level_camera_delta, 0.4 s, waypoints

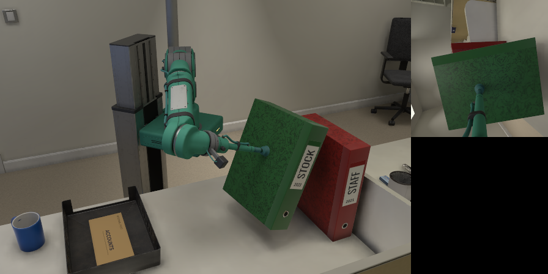R 180 549 990, 80 37 47, -32 93 -19, 0. Camera 824, 0 45 89, 100 1 0

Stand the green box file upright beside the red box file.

R544534487520514462500
